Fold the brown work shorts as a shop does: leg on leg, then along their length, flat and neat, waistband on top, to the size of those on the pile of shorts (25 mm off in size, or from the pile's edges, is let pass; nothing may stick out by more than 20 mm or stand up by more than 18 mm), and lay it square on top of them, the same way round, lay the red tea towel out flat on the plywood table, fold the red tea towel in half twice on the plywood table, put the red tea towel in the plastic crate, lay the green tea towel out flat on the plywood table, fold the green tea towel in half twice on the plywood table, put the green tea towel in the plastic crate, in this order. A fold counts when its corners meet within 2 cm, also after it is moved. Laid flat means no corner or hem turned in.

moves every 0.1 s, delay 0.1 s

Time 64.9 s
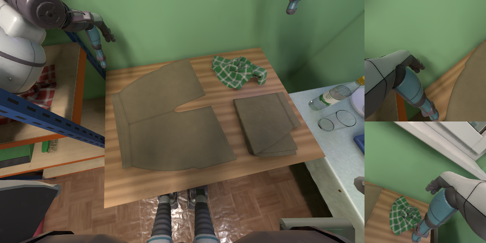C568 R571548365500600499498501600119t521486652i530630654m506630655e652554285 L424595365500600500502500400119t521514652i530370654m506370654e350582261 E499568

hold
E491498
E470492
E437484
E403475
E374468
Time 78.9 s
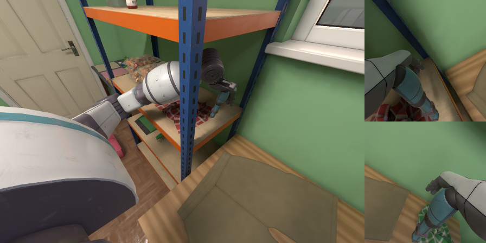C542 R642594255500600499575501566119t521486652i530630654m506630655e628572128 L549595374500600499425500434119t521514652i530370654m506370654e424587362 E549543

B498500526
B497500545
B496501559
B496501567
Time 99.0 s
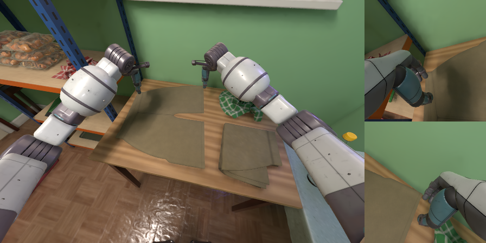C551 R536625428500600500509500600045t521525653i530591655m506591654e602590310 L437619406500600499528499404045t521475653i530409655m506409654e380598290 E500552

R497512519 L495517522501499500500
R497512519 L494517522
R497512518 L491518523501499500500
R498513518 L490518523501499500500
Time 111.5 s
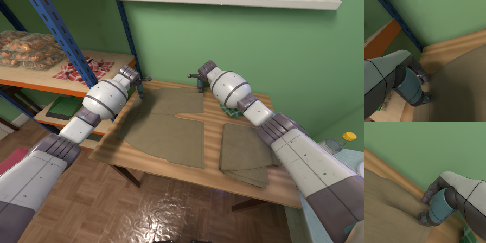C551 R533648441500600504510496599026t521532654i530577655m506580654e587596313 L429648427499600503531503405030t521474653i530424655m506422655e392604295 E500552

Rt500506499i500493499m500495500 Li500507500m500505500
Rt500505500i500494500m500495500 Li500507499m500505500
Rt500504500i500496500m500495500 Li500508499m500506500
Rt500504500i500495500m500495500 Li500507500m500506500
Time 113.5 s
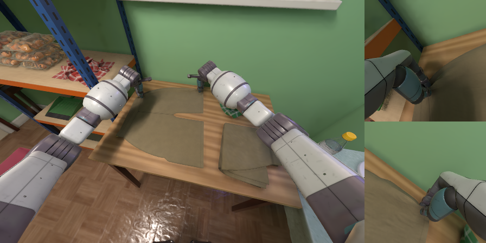C551 R532648441500600505510495599000t521546653i530562655m505560653e587596313 L429649427499600503531503405000t522462652i529443653m506447650e392604294 E500552

hold
R500505500
hold
R501506500
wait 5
L499504502
hold
L499505502
L499505501
hold
hold
R500503500 L499503501
R500500500 L499502501
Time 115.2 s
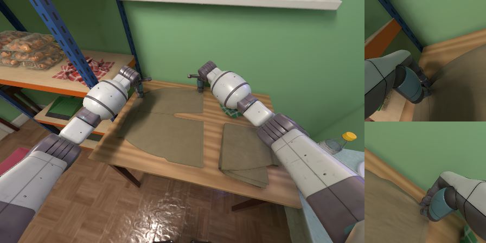C551 R533648441500600505510495599000t521546653i530562655m504560653e587596312 L429649427499600503531503405000t522461652i529443653m505447651e392604294 E500552

R501495500 L499499500
R501491500 L499496500
R500488499 L499494499
R499487498 L499492499
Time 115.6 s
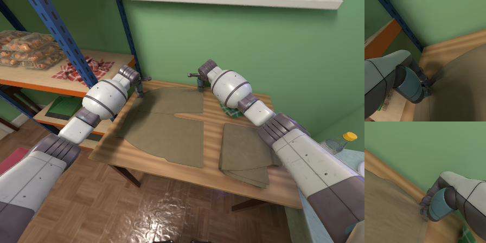C551 R533646441501600505510495599000t521546653i530562655m505560653e588595312 L429648427499600503531503405000t522461653i529443653m505447651e391604294 E500552

R500487498 L500492498
R501487499 L500493499
R501488499 L500494499
R500487499 L499493499
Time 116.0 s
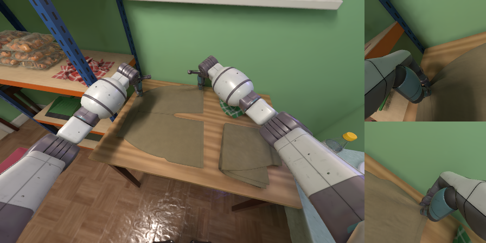C551 R533641440501600505510495599000t521546653i530562655m505560653e589594312 L429645426499600503531504405000t522461653i529442653m505447651e391603294 E500552

R500488499 L499493498
R500489499 L499494498
R500492499 L500495499
R500495499 L500497500
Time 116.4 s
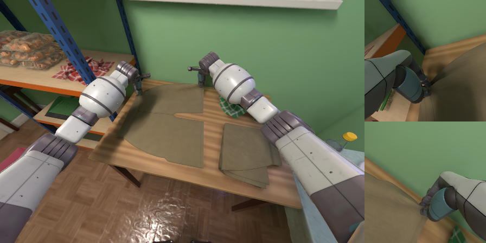C551 R533636440501600505510495599000t521546653i530562655m505560653e590593313 L428642426499600503531504405000t522461653i529442653m505447651e390603294 E500552

R500498500
hold
hold
hold
hold
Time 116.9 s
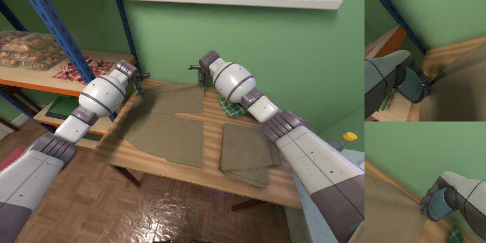C551 R533634439501600505510495599000t521546653i530562655m505560653e590592313 L428641426499600503531504405000t522461653i529442653m505447651e390602294 E500552

R500493498502500500500 L499497496502500499500
R500486496504500500500 L499494492504501499500
R500479493507500499500e516499494 L498490488506501499500
R499475490509500499500 L499488486508501499500
R500474488510500499500 L499488484509501498500
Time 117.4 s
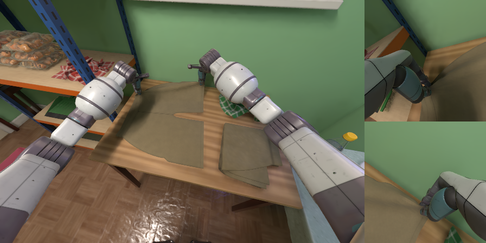C551 R532630438501599510509490599000t521546653i530562655m505560653e594593311 L428639423500600508531508405000t522461653i529442653m505447651e387604290 E500552

R499476487509500499500 L499489485509501498500
R499477487508500499500 L498489486508501499500
R498478486507500499500 L499491487506501499500e485501484
R499478484506500500500 L499490488505501499500
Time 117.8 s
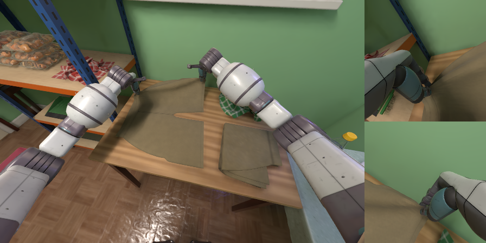C551 R532619434502597523509477597000t521546653i530562655m505560653e601594308 L428634418502598521530519406000t522461652i529442653m505447651e380607281 E500552

R498478482505500500500 L499490489505501500500
R499479480505500500500e514499493 L499490489506501500500
R498480479505500499500 L499491489505501500500
R498481477505500499500 L499491489505501499500
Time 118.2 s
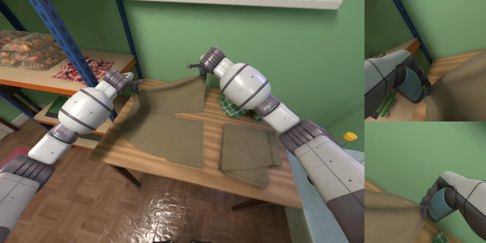C551 R531610427503595531509469595000t521546653i530562655m505560653e606595304 L427629413503596528529526408000t522461652i529442653m505447651e375607276 E500552

R498482476505500499500 L499491489505501499500
R498483476505500500500 L499493489505501500500
R498484476505500499500 L499492489506501500500
R497487475505500499500e511501491 L499494489505501500500
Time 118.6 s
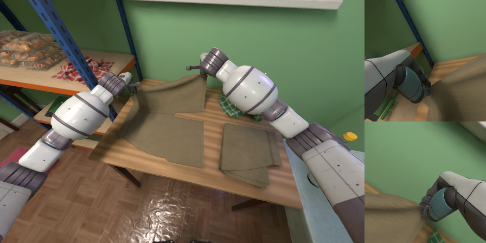C551 R531602418503592539509461592000t521546653i530562655m505560653e611596300 L427626409504594535528533410000t522461652i529442653m505447651e371608270 E500552

R497489475505500499500e511501491 L499495488505501500500
R498490475504500500500e510502491 L500495488504501500500
R498492475503500500500e508504491 L500496487504501500500
R497491475503500499500e508503492 L499496487504501500500
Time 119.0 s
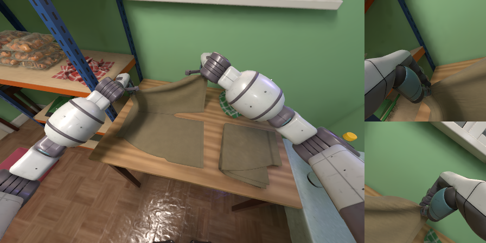C551 R530597408504589545508455589000t520546653i530562655m505560653e616597297 L427623405504591542527539412000t522460652i529442653m505447651e368608264 E500552

R497491474504500499500e508503492 L498496487504501500500
R497492473504500500500e508503491 L499497487503502501500
R498493472504500500500e507504490 L499497487503502501500
R498494472504500499500e507504491 L499497486503501500500
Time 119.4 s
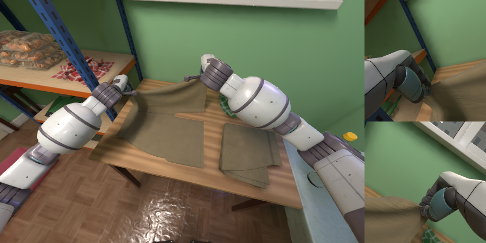C551 R528594397504586550508450586000t520546653i530562655m505560653e619598293 L426621400505588546525544414000t522460652i529442653m505447651e365608258 E500552

R498496472503501499500e506505491 L499498486504501500500
R497496473503500500500e505504492 L499498487504501500500
R497497475503500500500e504504492 L499498488503501500500
R498499480e503504494 L500501490502501500500
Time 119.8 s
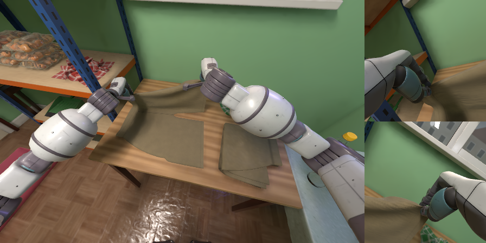C551 R528592388505584554508446584000t520546653i530562655m505560653e622600289 L426620395505586550523548415000t522460652i530442653m505447651e361608252 E500552

R499499487502500499500e502502496 L499499494
R499500493 L499501497
R500501498500500500500
R500500500
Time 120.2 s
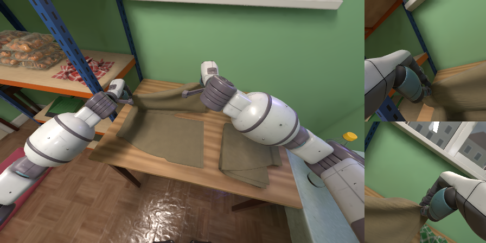C551 R527591380506582557507443582000t520546653i530561655m505560653e623601287 L426620391506585553523550417000t522460652i530442653m505447651e360608249 E500552

hold
hold
hold
R500499501
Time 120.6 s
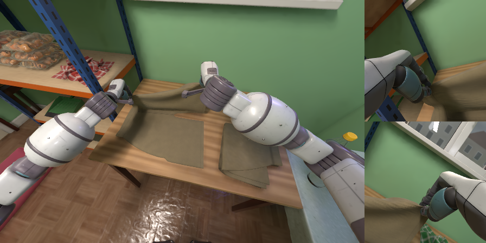C551 R527591380505582557508443582000t520546653i530561655m505560653e623601287 L426620391506585552523550417000t522460652i530442653m505447651e360608249 E500552

R501499502 L500500502 B498501500
R501500503 L500500503 B497501499
R501500504 L500499503 B496502499
R500499505 L501499504 B495502499
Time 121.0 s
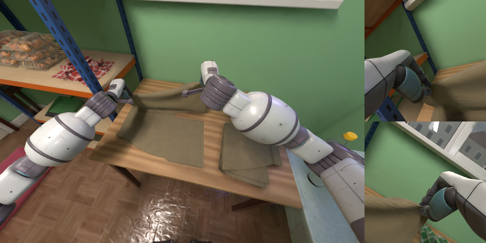C551 R527591381505582557508443582000t520546653i530561655m505560653e623601287 L426620392506585552523550416000t522460652i530442653m505447651e360608249 E500552

R501499507 L501500506 B493503499
R501500508 L501501507 B492503498
R501500509 L500499507501499500500 B491503498
R501500509500499500500 L501499508e504500507 B490504498
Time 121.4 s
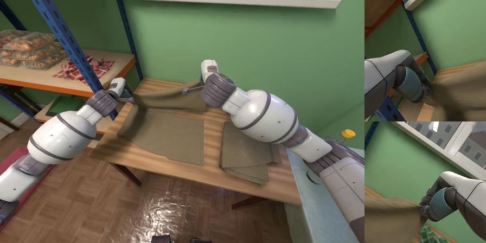C551 R527591384505582557508443582000t520546653i530561655m505560653e622601287 L426620394506585552523550416000t522460652i530442653m505447651e361609251 E500552

R501500511 L501500510 B489504498
R501499512 L501499511 B488505497
R501500513 L501501511 B487505497
R502499514e500495504 L501499512500499500500 B487505497
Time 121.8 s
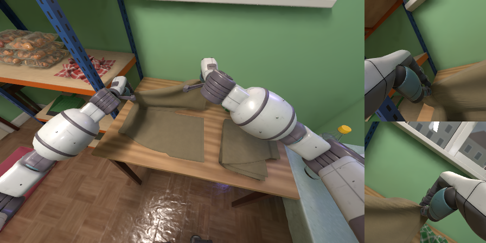C551 R527591388505582556507443582000t520546653i530561655m505560653e622601289 L426620398505585553524551417000t522460652i530442653m505447651e363609254 E500552

R501499515501499500500 L501500512 B486505497
R502499515 L501500513 B485506497
R502501515500499500500 L501500514 B484506497
R501499516500499500500 L501498514500499500500 B484506497
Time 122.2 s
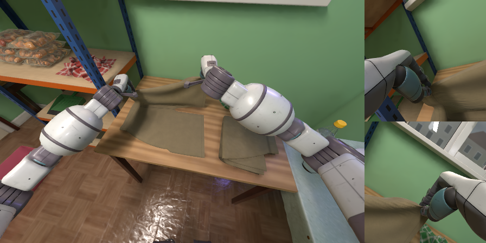C551 R528591394505582557506443582000t520546653i530561655m505560653e621599290 L427621403505585553524550417000t522460652i530442653m505447651e366610258 E500552

R501499517 L501499514 B484506496
R502500517 L501500515 B484507496
R502499518500499500500e499495505 L501500515501499500500 B483507496
R501499518e499494506 L501501515 B483507497
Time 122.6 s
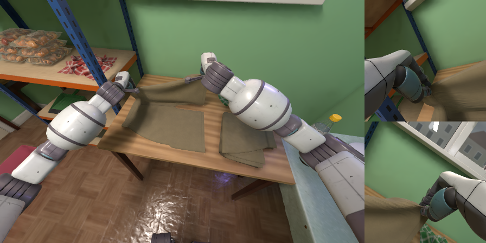C551 R529591401504582557506443582000t520546653i530561655m505560653e619599292 L427620409504585553525550417000t522460652i530442653m505447651e369611263 E500552

R501499517501499500500e499495506 L501500514 B483506497
R502500516 L501499515500499500500 B483506496
R502500517 L502500515e507498512 B483507496
R502499517500499501500 L501499515 B483507496
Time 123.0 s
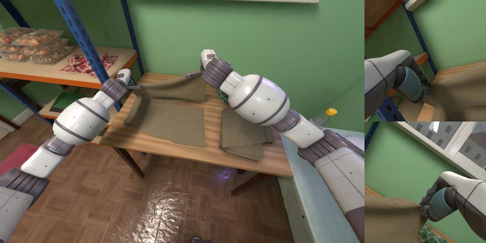C551 R529591408504582557504443582000t520546653i530561655m505560653e619596295 L428620415504585553526550418000t522460652i530442653m505447651e373611268 E500552

R500500516 L499499514 B484506497
R500500516500499500500 L500501513500499500500 B485506497
R502500516 L502499513 B485506497
R502500516 L502500513 B485506497
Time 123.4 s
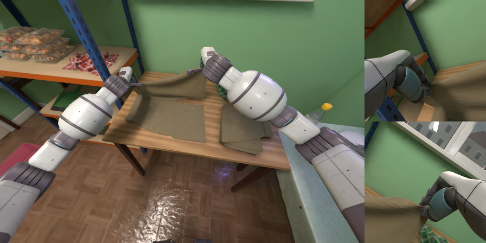C551 R529591415503582557504443582000t520546653i530561655m505560653e617596297 L428620421503585553527550418000t522460652i530442653m505447651e376611272 E500552

R501499514 L500500512500499500500 B486505497
R500498512501499500500 L500499511 B487505497
R501499512 L501499511 B488505497
R501501512500499500500e499495504 L501501510 B489505497
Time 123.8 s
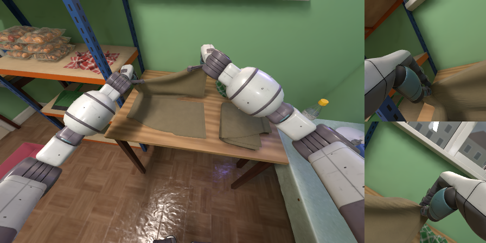C551 R530591421503582557503443582000t520546653i530561655m505560653e615595299 L428620426503585553528550418000t522460652i530442653m505447651e379611276 E500552

R501500511 L500501509 B490504498
R500499510 L500500508 B491503498
R501500508 L500500507500499500500 B492503499
R501500507 L501499506 B493503499
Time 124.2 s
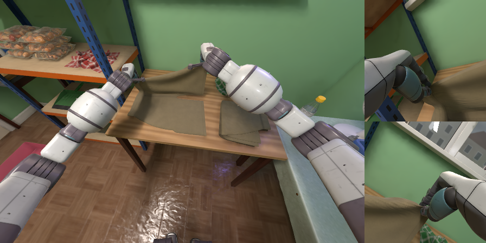C551 R530591426502582557502443582000t520546653i530561655m505560653e613593301 L428620430503585553528550418000t522460652i530442653m505447651e382610279 E500552

R501500506 L500500505 B494502499
R500500505 L499500504 B495502499
R500500503 L500500503 B496501499
R500500502500499500500
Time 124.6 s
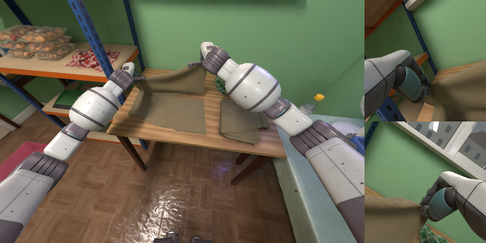C551 R530591428502582557502443582000t520546653i530561655m505560653e612593301 L428620432502585553528550418000t522460652i530442653m505447651e383610280 E500552

hold
hold
L500501501
hold
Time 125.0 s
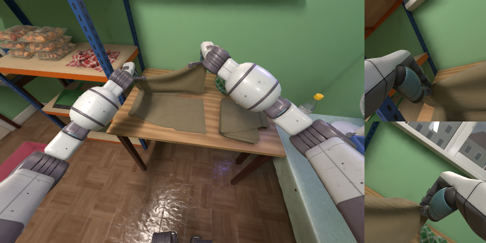C551 R530591429502582557502443582000t520546653i530561655m505560653e612593302 L428620433502585553528550418000t522460652i530442653m505447651e383610281 E500552

hold
hold
hold
hold
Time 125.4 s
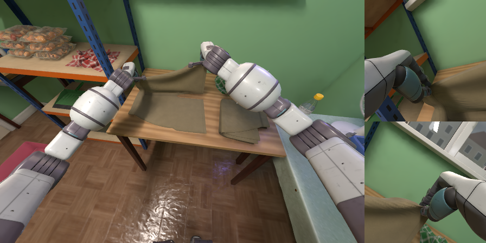C551 R530591429502582557502443582000t520546653i530561655m505560653e612593302 L428620433502585553528550418000t522460652i530442653m505447651e383610281 E500552

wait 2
R500500494501500500500 L500500497501501501500
R500500487 L501500494
R500501479502500500500 L501500490502502501500
R500500475503500500500 L501499488503503502500
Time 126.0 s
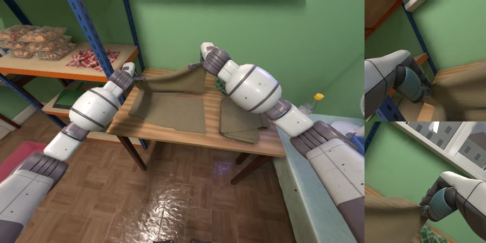C551 R530592426502582557502443582000t520546653i530561655m505560653e613594300 L428620432502584553527551418000t522460652i530442653m505447651e383611279 E500552

R500502473503500500500e512508485 L500500487504503503500
R500502473503501500500e512507486 L501500487504503502500
R500504474503501500500e511507486 L501500487504503502500
R500505475503500500500 L501501487503503502500
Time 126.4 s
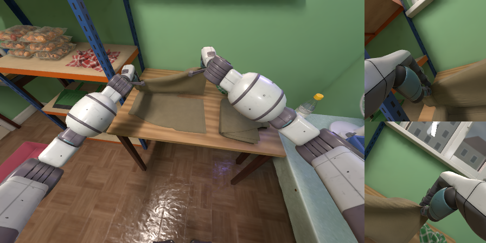C551 R530592416502579561502439579000t520546653i530561655m505560653e618597295 L429620427502582558523556420000t522460652i530442653m505447651e379612275 E500552

R500504476503500500500 L501500488503503502500
R500505475503500500500 L500500489503503502500
R499506475503500500500 L500501488503503502500
R499505476503500500500e508507487 L500500488504503502500
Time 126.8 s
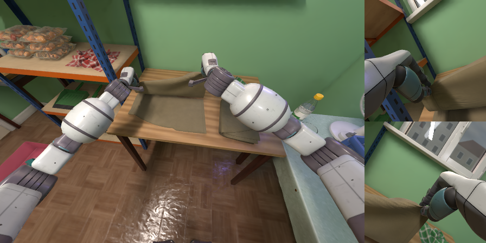C551 R530594406502576564502436576000t520546653i530561655m505560653e621601289 L429620422502579561518560422000t522460652i530442653m505447651e376613269 E500552

R499506477503501500500e508506487 L500501488504503502500
R500507478 L501501489503503503500
R500510477502500500500 L500502489503503503500
R499511477503500500500 L501505489503503503500
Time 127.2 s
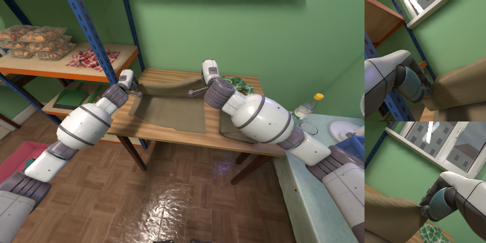C551 R530596397502574567503432574000t520546653i530561655m505560653e625604283 L429620418502576565512564424000t522460652i530442653m505447651e373614264 E500552

R499514477503500500500 L501506489503503502500e493502487
R499515478 L500506489503503502500e493501487
R500517479502500499500 L500507489503503503500
R500518479503500499500 L500508489503503503500
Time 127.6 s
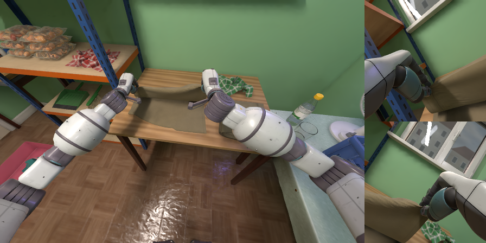C551 R529601387502571570502430571000t520546653i530561655m505560653e627608276 L429622413502573568507568427000t522460652i530442653m505447651e371615259 E500552

R499519480503500500500e505508483 L500509489503503503500
R499519481502500500500 L500509490503503502500
R499519483502500500500 L500509491503503502500
R500520484502500500500 L501509492503503502500
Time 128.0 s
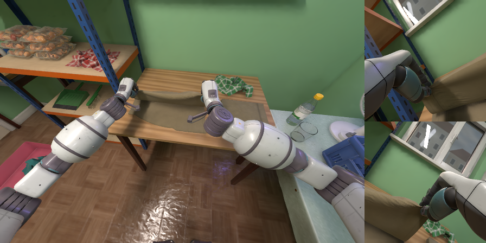C551 R529608379502569573502427569000t520546653i530561655m505560653e629612269 L429625409502571571501571429000t522460652i530442653m505447651e370617253 E500552

R500520486503500500500 L500509493503502503500
R500521487 L500509493503502503500
R499521488502500500500e501507487 L500508494503503503500
R499521489502500500500e501506488 L500509494503503503500
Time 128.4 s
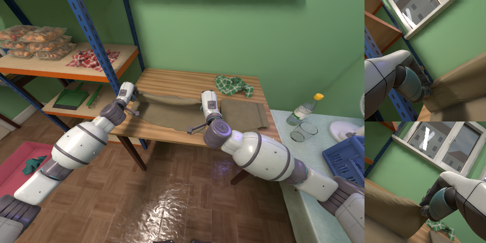C551 R529617373502566575502425566000t520546653i530561655m505560653e629616262 L430629406502568574496574432000t522460652i530442653m505447651e370620248 E500552

R500523489502500500500e501506487 L500510494503502503500
R500524490502500500500e499507486 L501511494502502503500
R500525491502500500500e499508487 L501510495502502503500
R499525492502500500500e498508488 L501509496503503503500
